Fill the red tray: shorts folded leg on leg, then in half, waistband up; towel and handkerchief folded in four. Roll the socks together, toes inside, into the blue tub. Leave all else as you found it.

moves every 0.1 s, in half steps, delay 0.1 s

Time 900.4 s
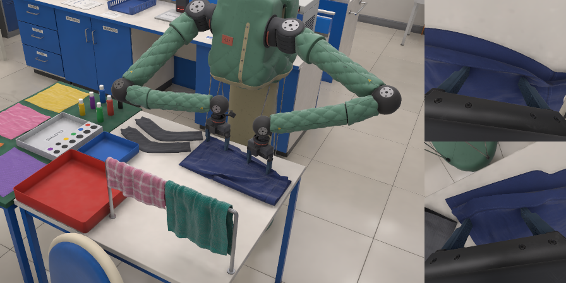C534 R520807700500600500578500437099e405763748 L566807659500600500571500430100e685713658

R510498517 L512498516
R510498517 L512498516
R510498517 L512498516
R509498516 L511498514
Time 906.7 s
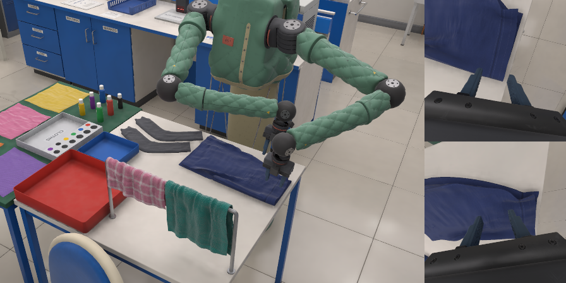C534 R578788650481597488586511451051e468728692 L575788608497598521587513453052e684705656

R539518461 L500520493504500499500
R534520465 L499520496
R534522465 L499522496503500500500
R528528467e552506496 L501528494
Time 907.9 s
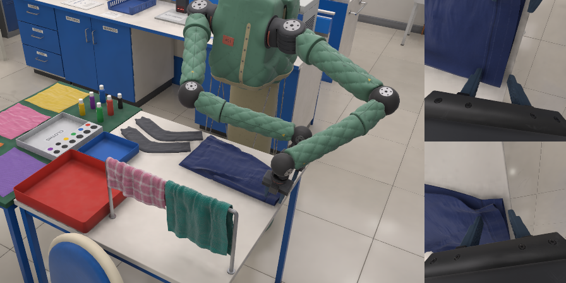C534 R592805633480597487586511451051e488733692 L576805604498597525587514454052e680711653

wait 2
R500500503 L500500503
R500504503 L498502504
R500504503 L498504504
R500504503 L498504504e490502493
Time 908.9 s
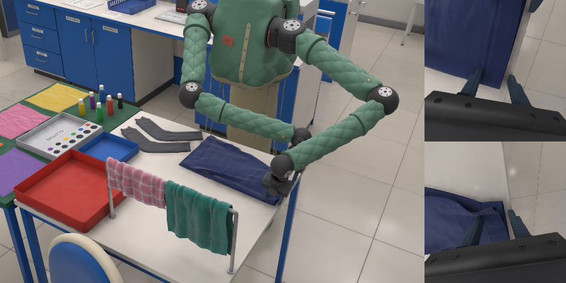C534 R591808633480597487586511451051e488735692 L576808605498597525587514454052e679711653

hold
hold
hold
R498498501 L500498503
R498502501 L500500503
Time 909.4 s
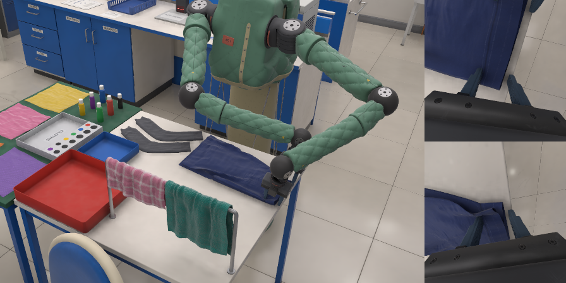C534 R592808633480597487586511451051e488735692 L576808605498597525587514454052e679711653

R497504502
R497504502 L500502503
hold
hold
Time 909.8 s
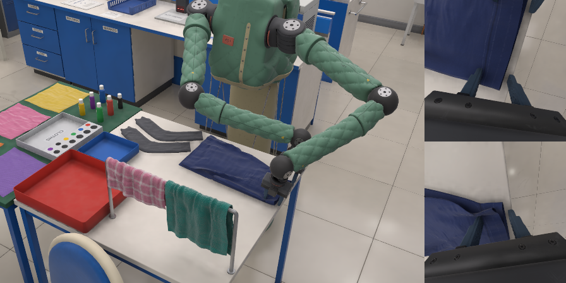C534 R591809633481597487586510451051e488735692 L576808605498597525587514453051e679711653

hold
L498504504
hold
L500502503
R497502502500500500493 L498502504501500502493
R495502504
R494502505501500502488 L495502506500500500493
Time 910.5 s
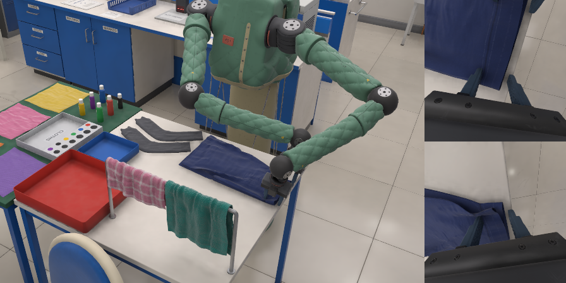C534 R591809633481597487586510451046e488736692 L576809605498597525588514454045e678712653

L495500506
R494502505500500500493 L495500506500500503493
L495500506
R494502505498500501496 L495500506500500500495
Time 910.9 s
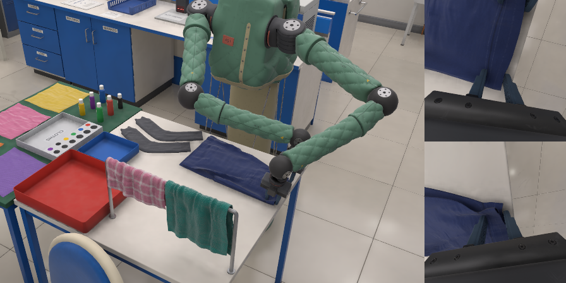C534 R590809633481597487586510451033e487736692 L575809605497597525588514454034e679712653

L495500506
R495502504500500500494 L495500504500500500495
R494502505 L496502505
R494504505499500498495 L496502505500500500494
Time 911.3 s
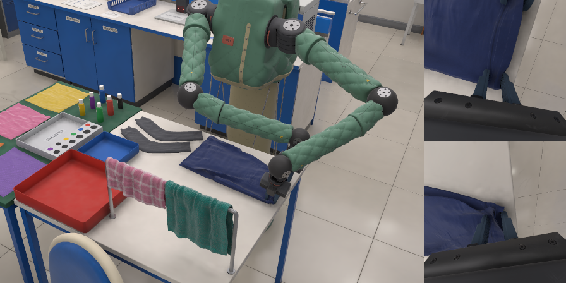C534 R590809634480597487586511451024e486736692 L574809606497597525588514454024e678712652

L495502506
R495504504500500500494 L496502505499500498495
R495502504 L496502505
R496504505500500500493 L496502505499502498495
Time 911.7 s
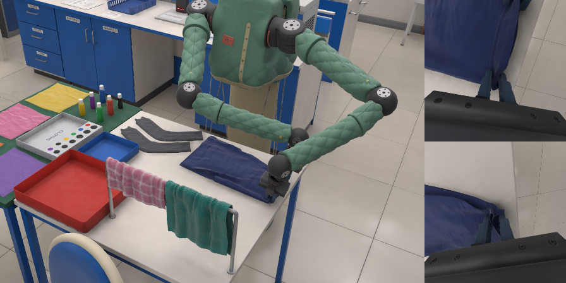C534 R589809634480597487586511451016e486736692 L573809606497597525588514454015e678712652

R496504505 L496502505
R495504506499500498494 L495502506500500500494
R495504506
R495504506500500500495 L494502505
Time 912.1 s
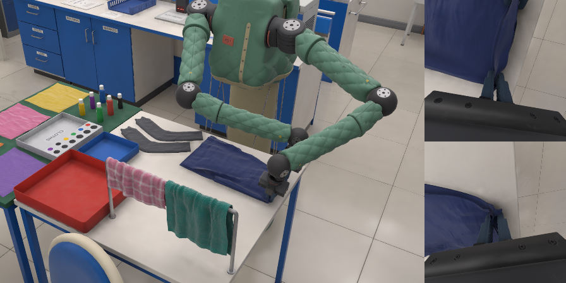C534 R588808634481597487586510451010e484736693 L573809607497597525587514454007e678712652

R494504505500500500495 L494500505
R495504506500500500495
L496502505
hold
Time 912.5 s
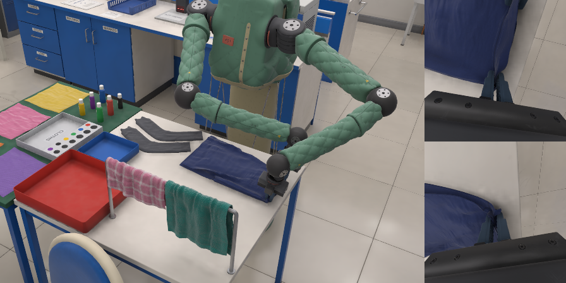C534 R588808635480597486586511451008e484736693 L572808607497597525587514454007e677712652

R500502503502500499500
hold
hold
hold
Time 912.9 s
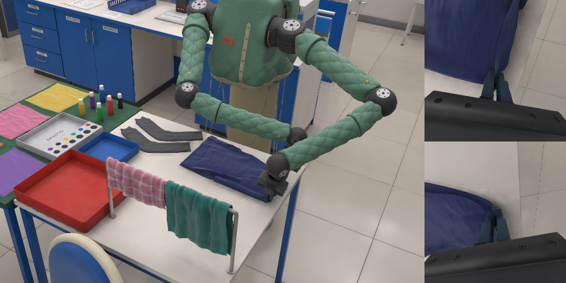C534 R588808635480597487586511451008e484736693 L572809607497597525587514454007e677712652

R499498506 L498496504
R498490507 L495488504
R493480508 L492478506
R490472507 L490468507
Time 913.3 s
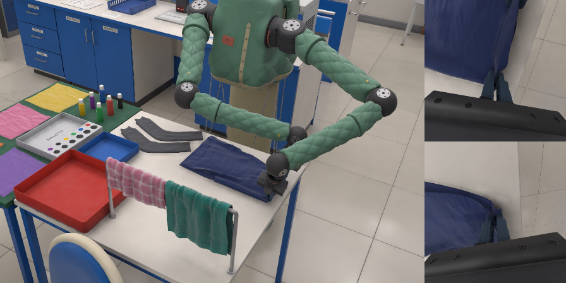C534 R587806635481597487586511451008e482735693 L571807607498597525587514454006e677712652

R488464511 L489458508499500498500
R487458512 L486456511
R484456512 L484456512500500497500
R481458512499500498500e485484496 L481458512499500496500
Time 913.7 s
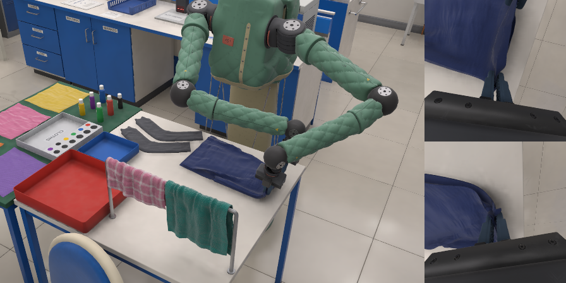C534 R584798637481597487586510451008e478732692 L569798609499597524588513454006e677710651

R480458513e480482497 L480456513
R478458514e479484498 L478456514498500497500
R478460517e482488499 L478458514
R476460515e480488500 L475460513499502498500
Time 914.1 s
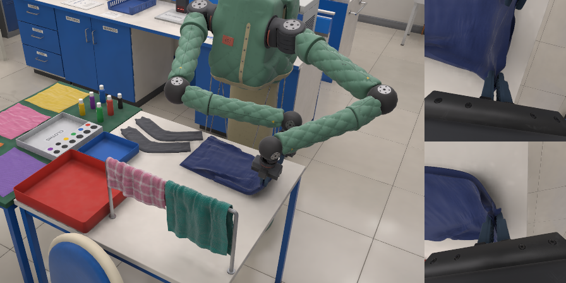C534 R579789640482597486587509451008e472728692 L564789612501597523588510453006e676708650

R478464514499500498500e478488501 L476464515499502498500
R481472514 L480470513500500497500
R484478512 L486478511500500497500
R489484508 L489484508499500498500
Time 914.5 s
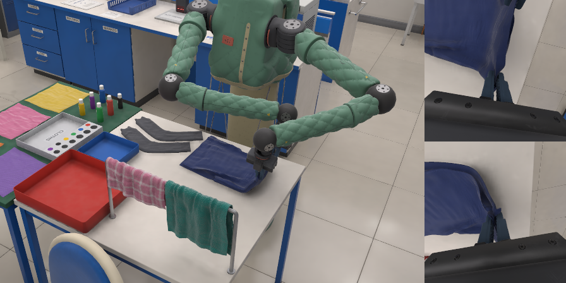C534 R575784642482597486587508451008e466725692 L560784614503597523588508453006e673707648

R495490506 L492490506
hold
L500496503
hold
R498496504 L498496504
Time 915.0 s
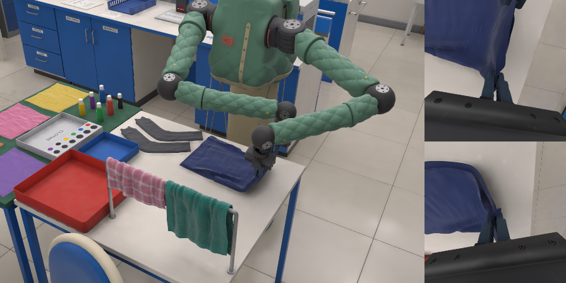C534 R575783642482597486587509451008e466725692 L559783614503597523588508453006e673706648

R494490505 L494490505
R489482508500498497500 L489482508499500498500
R480472513499498496500 L482470513498500497500
R473464517496500495500 L473464517496500495500e475494483
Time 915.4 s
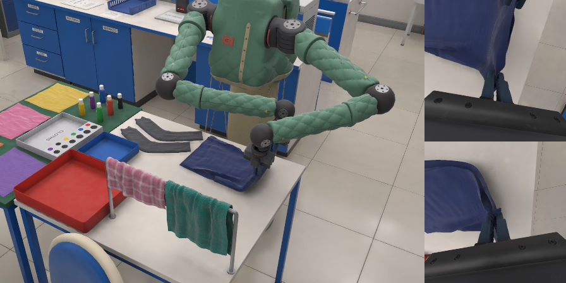C534 R573780643484598485587507451008e462724693 L557780615504598522588507453006e672706647

R467458522496500495500 L465460521496502495500e470490480
R461458524498498494500 L461458524497502492500
R457460527497498492500 L459460528497500492500
R456464528497500492500 L456464528495500494500
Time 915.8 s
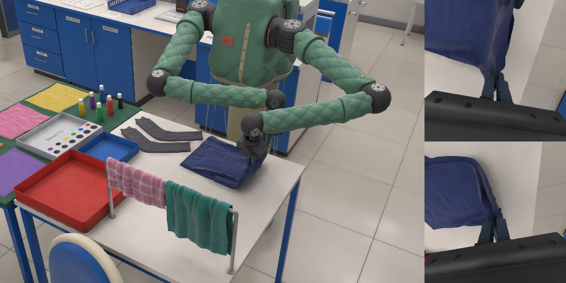C534 R565772648489598482588501452008e451722696 L549772620509598519588502452006e665703643

R454470529497500492500e441498521 L454468529495502494500
R451472531496498491500e436498525 L451470531496502491500
R448474531494498489500e431504531 L448474531494500489500
R445476533494500489500e432508536 L445476533494500489500
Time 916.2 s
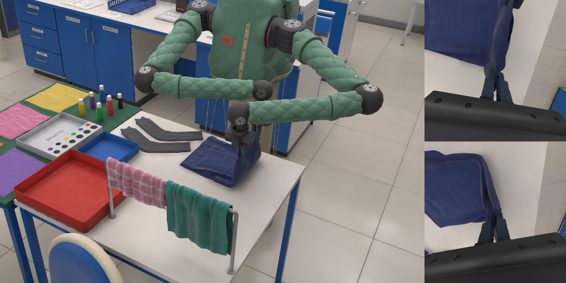C534 R553766655497598478588493453007e436722701 L538766627516598515587493452006e655702638

R445482533496500491500 L443480535494502489500
R447488532496498491500 L448486534496502491500
R448494531496498491500 L449494533496502491500
R449500533496500491500 L448500531496502491500e428500476
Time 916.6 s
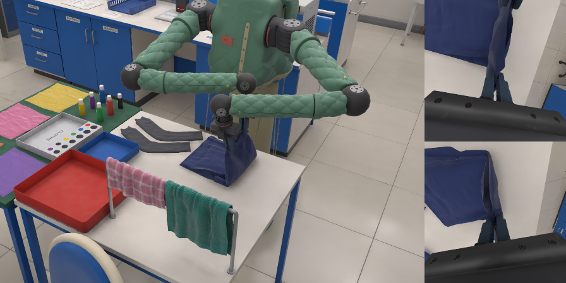C534 R543764661503597475588486454007e422724710 L528764632522597512586486451006e641702632

R449508533494500492500e435518550 L447506532494500492500
R447514532494498492500e436518555 L447512532494500492500
R447520532496498491500e435520560 L445518533496502491500
R447528532496500491500e439530565 L448526534496502491500
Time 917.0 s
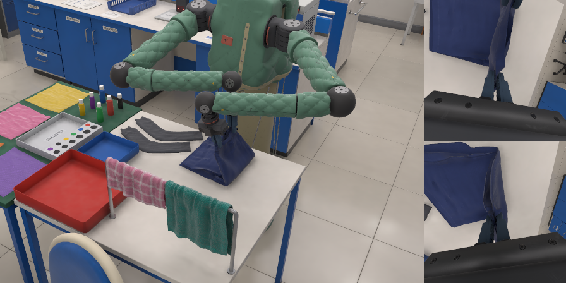C534 R531768667509595472587478455007e408728722 L516767639529595508584479451006e625702628

R448528531496500491500 L448528531494500492500
R453530530496498491500 L453530530494500492500e426506490
R454532529496498491500 L454532529496502491500e418492491
R457532527494498492500 L457530527496502491500e421496494
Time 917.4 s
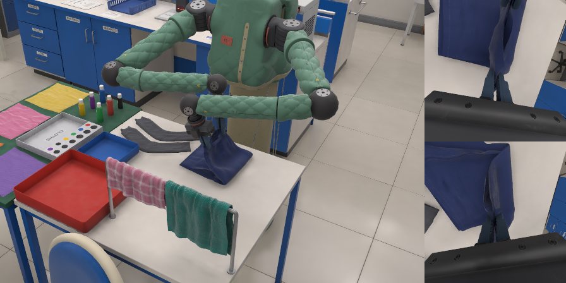C534 R521774673516594469585471457007e397734736 L506774645535594504582471451006e610702626

R459534525495500494500 L457532527495502494500e426510498
R461536524497500492500 L461536524495500494500
R462540523497500492500 L462540523497500492500
R464544522495500494500 L465544523498502494500
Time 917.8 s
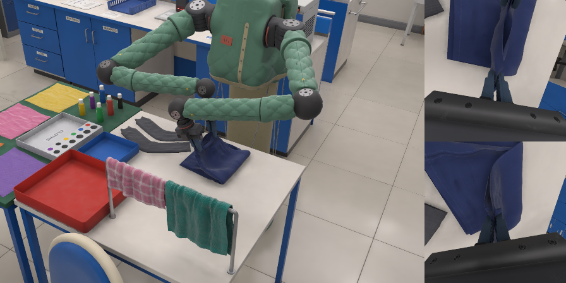C534 R512783678521592466584465458007e388739751 L497783650541591501580465452006e596705626

R467548522495498494500e470520564 L467548522496502495500
R471550521495498494500 L470548520495500494500
R474548519498500494500 L473546517495500494500
R479540515498500494500 L479540515496500495500
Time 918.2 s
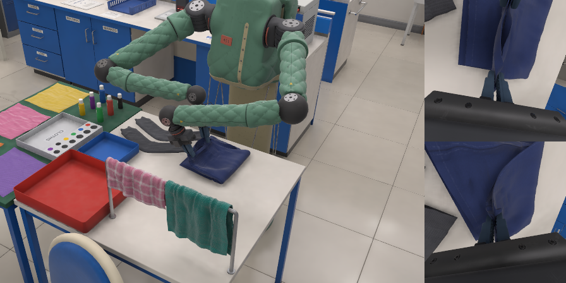C534 R506794682526589463582460460007e383744764 L490793654545589499578460452006e585711628

R486530511 L487530512
R492520506 L492520506499502498500
R498508504499500498500 L497508502e482504503
R501502502
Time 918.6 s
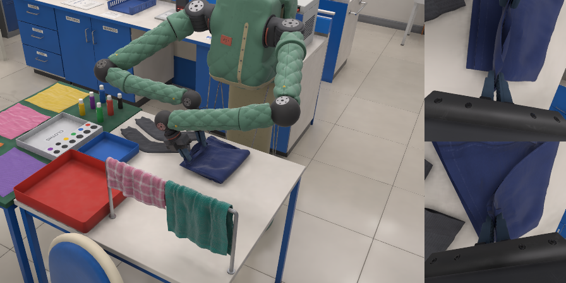C534 R503799683528589463582458460007e382747770 L488799656547588497577458452006e580714629

hold
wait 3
R503498500 L503498500
R506498501 L504498499
hold
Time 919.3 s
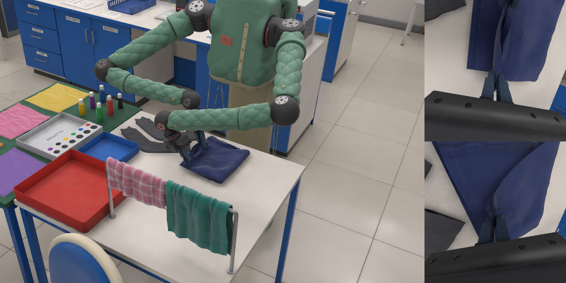C534 R503799683528588462581457460007e382747770 L488799655546589497577458452006e580714629

R503496500
hold
hold
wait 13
R501502502501500504500 L500500503501500502500
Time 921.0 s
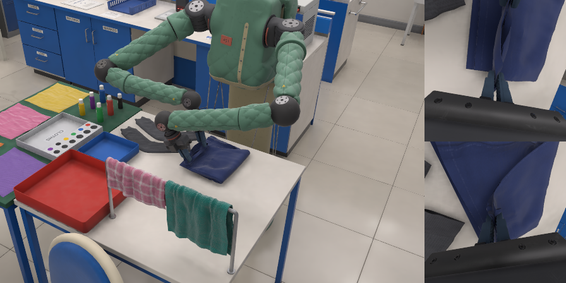C534 R503799683528588462581457460007e382747769 L488799655546589497577458452006e581714629

R500506503502500506500 L500504503504498505500
R498510504504502509500 L498510504503498508500
R496512505506502511500e508490477 L498514504504498512500
R498512504508502514500e510490470 L496514505506498515500
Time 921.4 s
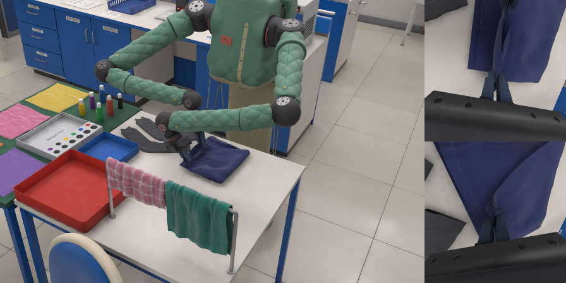C534 R503801684523591464583463459007e383746766 L487801656543590500579462452007e583716629

R498512504508502517503 L498512504509498516504
R501510504509502518500 L498508504509498516500
R500504503509502518515 L501506502508498517515
R500502503510502517500 L501504502509498518500
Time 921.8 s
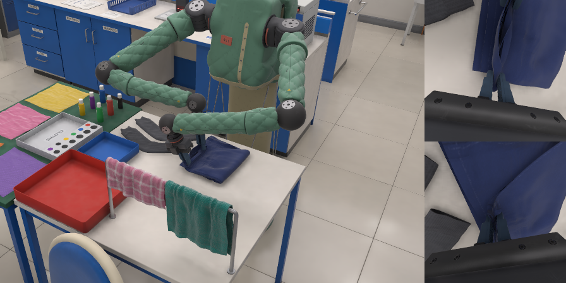C534 R502804684512595470586475456020e386745759 L486803656532594506583475451020e590719629

R500502503509502516500 L498502504510498517500
R492502506509502516500 L492500506509498516500
R486500511509502516500 L484502512508498517500
R480500513508502517500 L478500514506498515500
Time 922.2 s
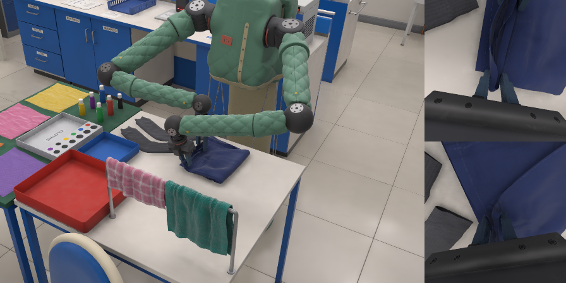C534 R501805685500597476588489453022e389744753 L485804657520597513586488451022e596723630

R476500515506502515500e499482486 L476500515508498514500
R475500516507502512500 L474498515507498512500e492514503
R475498516507502510500 L476500515504500509500
R476496515505502506500 L476498515503500508500
